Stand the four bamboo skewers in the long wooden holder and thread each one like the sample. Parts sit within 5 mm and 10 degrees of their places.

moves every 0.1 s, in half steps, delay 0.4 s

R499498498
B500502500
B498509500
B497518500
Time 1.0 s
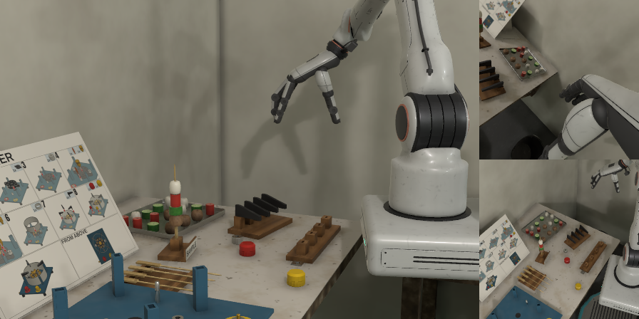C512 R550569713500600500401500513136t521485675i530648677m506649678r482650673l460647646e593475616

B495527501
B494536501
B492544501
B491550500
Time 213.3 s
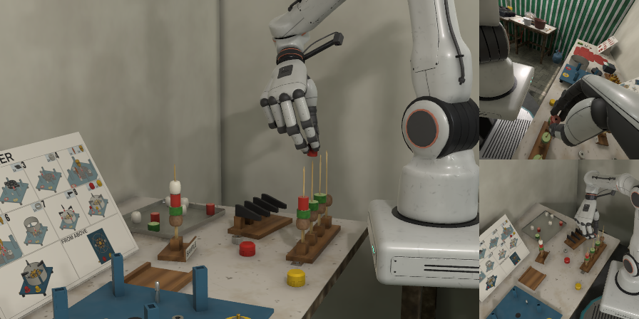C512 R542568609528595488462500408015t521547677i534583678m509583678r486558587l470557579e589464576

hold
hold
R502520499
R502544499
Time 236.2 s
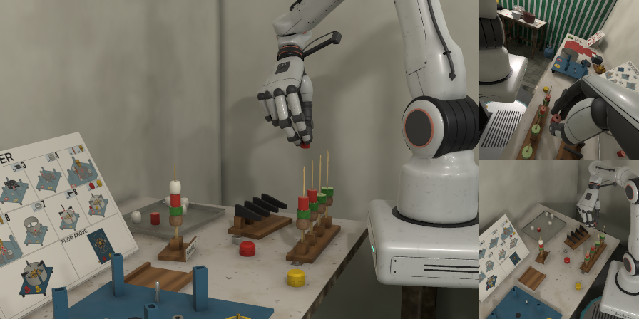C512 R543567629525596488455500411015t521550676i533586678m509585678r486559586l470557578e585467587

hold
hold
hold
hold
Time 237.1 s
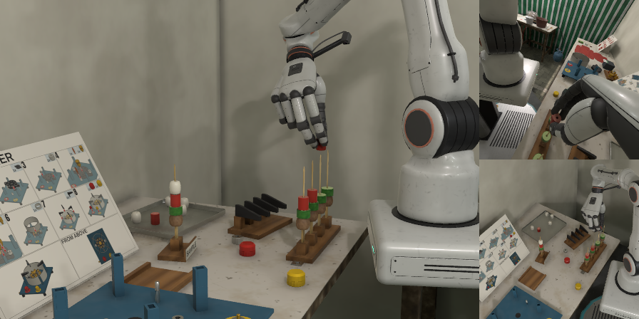C512 R549568624527596489462500408015t521550676i533586678m509585678r486559586l470557578e587466583

R498514501
R498516501
R500512500
hold
R501502497
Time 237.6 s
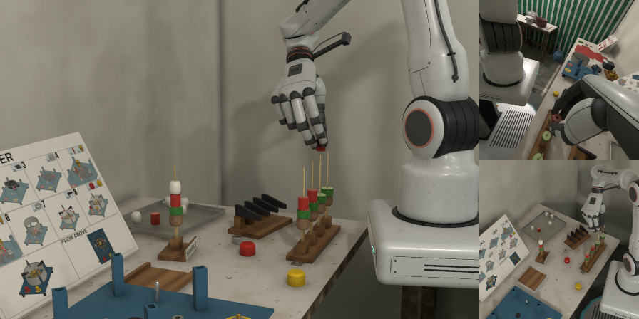C512 R549568624527596489462500408015t521550676i533586678m509585678r486559586l470557578e587466584

hold
hold
R502518499
R502542499
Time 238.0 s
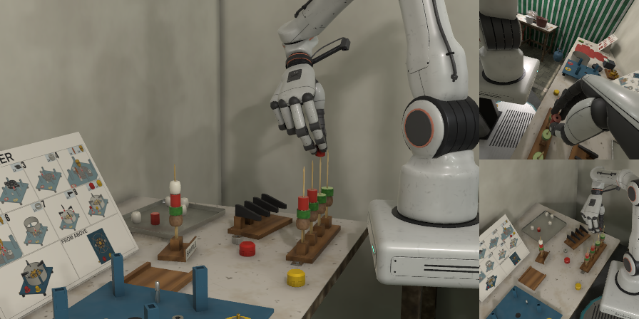C512 R549571625527596489462500408015t521550676i533586678m509585678r486559586l470557578e586466585

R502564499
R500572500
R502570499
R502556499
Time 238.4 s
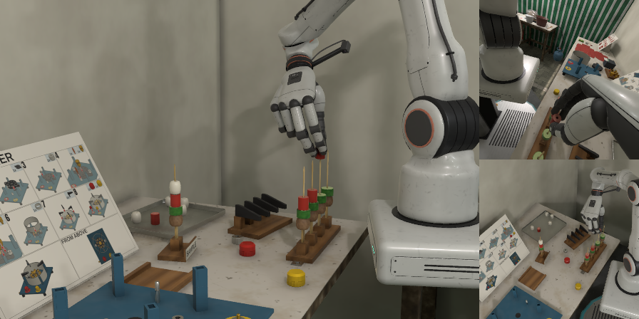C512 R549574624527596489462500408015t521550676i533586678m509585678r486559586l470557578e586466585

R500538500
R501524497t501502499
R501512497t500501500i500499500m500499500
Rt500499500i500501500m500501500
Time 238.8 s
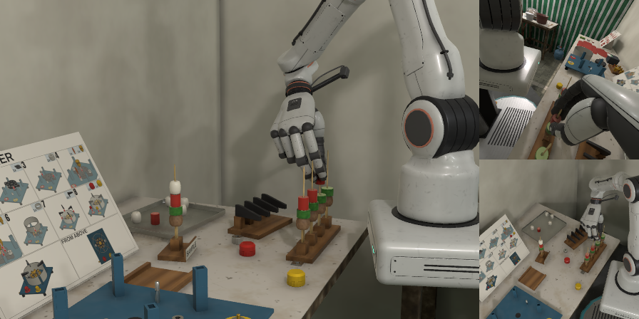C512 R549589625528595488462500408015t521550676i533586678m509585678r486559586l470557578e582470592

Rt500499500i500502500m500502500
Rt500498500i500503500m500503500
hold
Rt500498500i500501500r500500501l500500501
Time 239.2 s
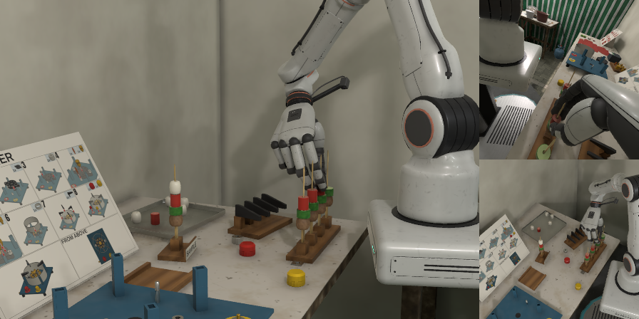C512 R549594625527596489462500408016t521549677i534586678m509585678r486559586l470557578e580471595

Rt500498500i500499500r500500503l500500502
Rl501498504
Rr499500503l501498504
Rr499500503l501499503
R500494500r500500503l500500502
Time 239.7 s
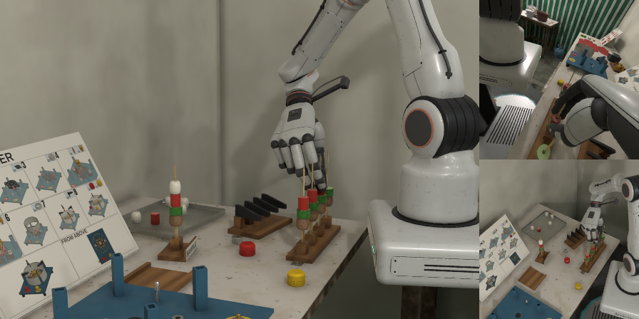C512 R549594625527596489462500408021t521547677i534589678m509588678r486559586l470557578e580471595

R500474500l500501502
R499448498r500499502l500500501
R501420497
R497404499500502500500r500499501
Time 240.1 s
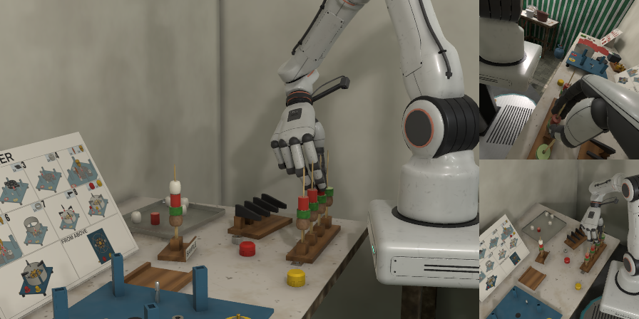C512 R549594625527596489462500408021t521545677i534588678m509588678r486558590l470555583e580471595

R479410506499512498500r500499501
R455432513497524499500
R437464521496532497500
R428492522497536499500
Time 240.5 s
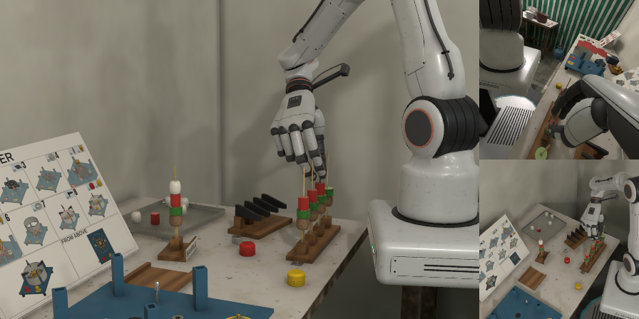C512 R549584625527596489462500408021t521545677i534588678m509588678r486558593l470555584e583468590

R424510522497538499500
R422514523498538501500
R422520523498538501500
R422524523500538500500
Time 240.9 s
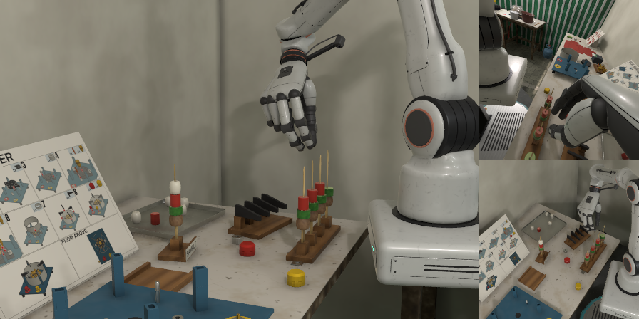C512 R540569627525596485449500414022t521545677i534588678m509588678r486557594l470555584e585467587

R422530523501538502500
R420532522501538502500
R420536522501540502500
R419542525501540502500
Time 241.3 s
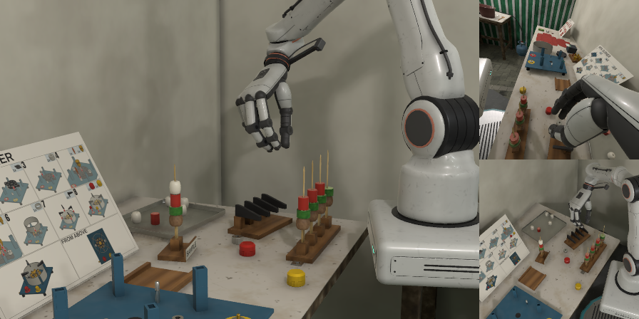C512 R523572632521595477427499432022t521545677i534588678m509588678r486557594l470555584e580470594

R419546525502538504500
R418548523502538504500
R416552524501540502500
R416554524501540502500
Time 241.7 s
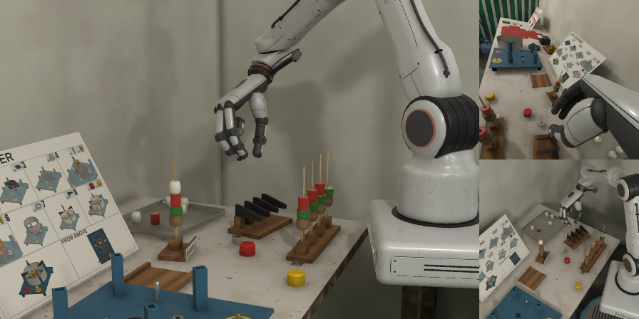C512 R506579637515594471411499454022t521545677i534588678m509588678r486557594l470555584e575474599

R416556524503540501500
R416554524504540503500
R418554523504538503500
R418554523501538502500
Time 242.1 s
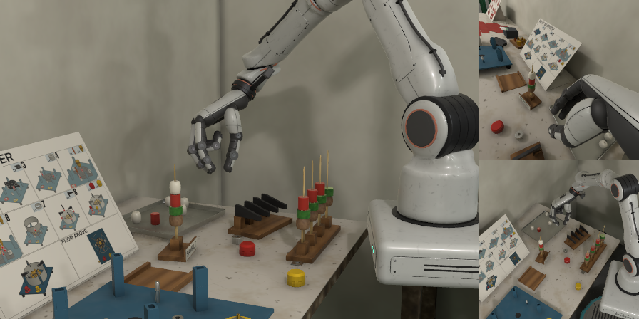C512 R488589642506594467402499481022t521545677i534588678m509588678r486557594l470555584e569479604

R420552522501538502500
R421552522504538503500
R439542517504530503500
R457528513503522501500
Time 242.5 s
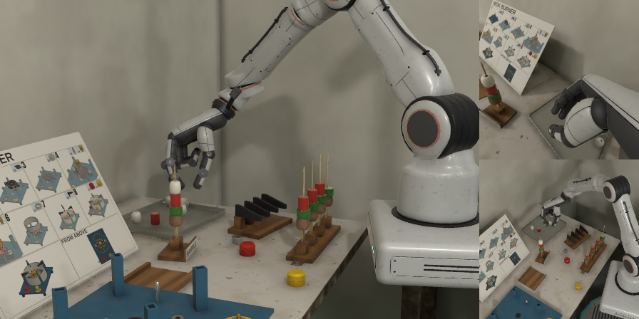C512 R469600648497594466400500509022t521545677i534588678m509588678r486557594l470555584e561485607

R479512506503514501500
R494504501
hold
hold
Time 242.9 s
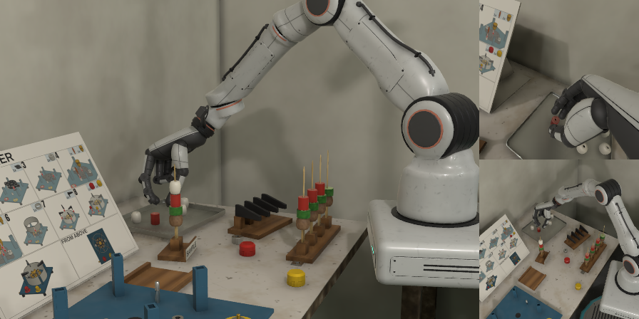C512 R452611653489594467406500533022t521545677i534588678m509588678r486557594l470555584e552493609

R501512497501500502500
R503526496
R504532496
R503526496
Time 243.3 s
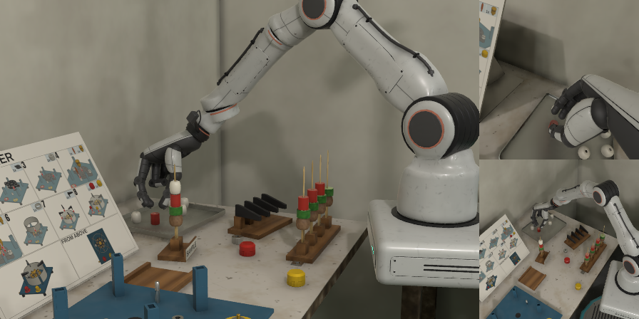C512 R449613654487594468408500538022t521545677i534588678m509588678r486557594l470555584e551494609

R502522499
R502520499
R502510499
R502500499503500501500
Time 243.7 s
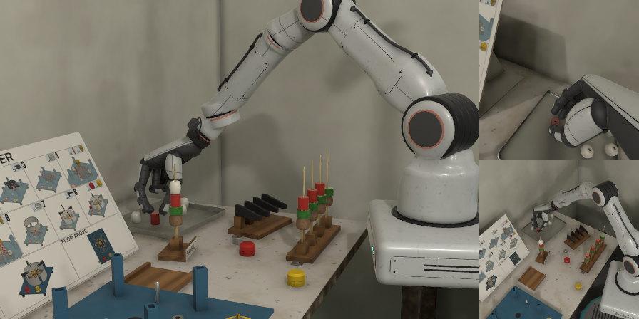C512 R449618653486594468408499538022t521545677i534588678m509588678r486557594l470555584e549496610

hold
Rt500505500i500495500m500495500
hold
Rt500505500i500495500m500495500
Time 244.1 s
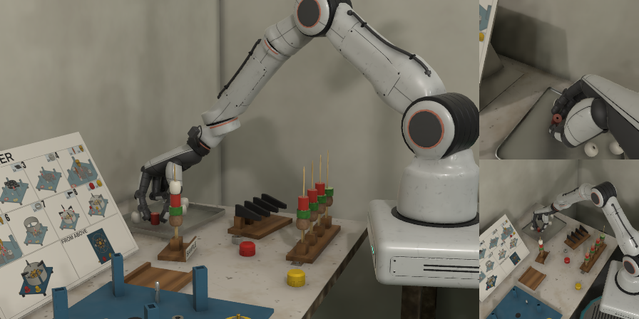C512 R449622653486594468408499538021t521545677i534588678m509588678r486557594l470555584e548498611

Rt500502499i500499499m500499499
R501500497t501504498i500498499m500499499r500501497l501501498
Rr500500496l501501496
Rt501505499m500498500r500500496
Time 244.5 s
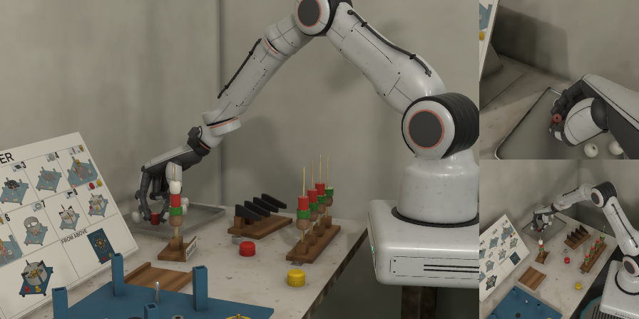C512 R449622654486594469408499538017t521547677i534585678m509585678r486557594l470555584e548498611

Rr500500496l500501497
hold
Rt500504499i499497499r500501497l500501498
hold
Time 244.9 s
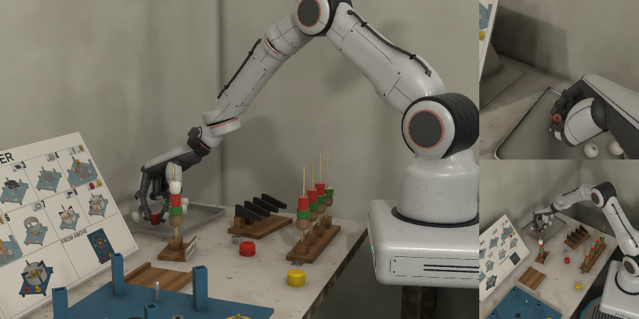C512 R449622653486594469408499538016t521548676i534584678m509585678r486557591l470556582e548498611

R502486499
R502462499
R513438498500496500500
R531426495500488500500
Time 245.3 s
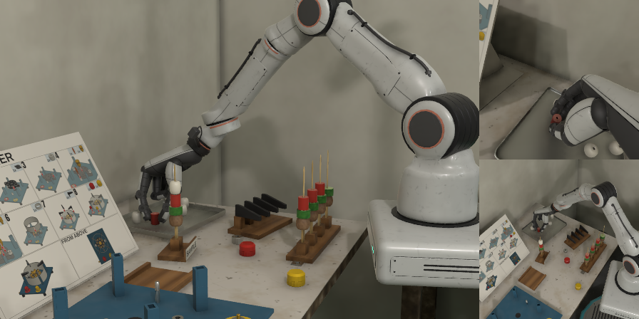C512 R449622653486594469408499538015t522548677i534584678m509584678r486558587l469557579e548498611

R555428493501478502500
R576436491500470500500
R586442488500464500500
R590444488499462498500
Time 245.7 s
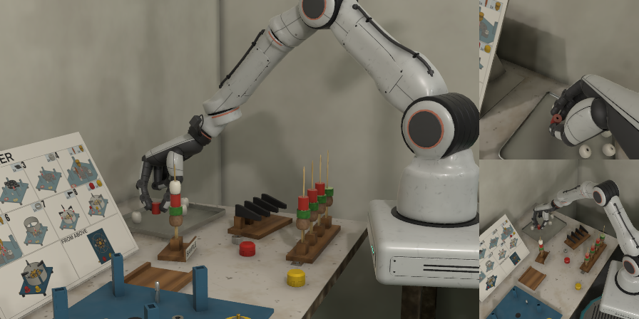C512 R451613653487594469407499536015t521548677i534584678m509584678r486558587l469557578e551494609

R592442487499462498500
R592444487499464498500
R592444487499462498500
R589444486499462498500
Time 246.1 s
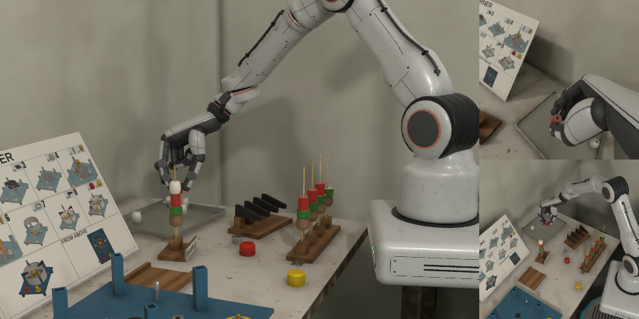C512 R467599651492595469401497515015t521548677i534584678m509584678r486558587l469557578e560485607

R589446486498462496500
R592448487498462496500
R592452487498462496500
R589456486499462498500
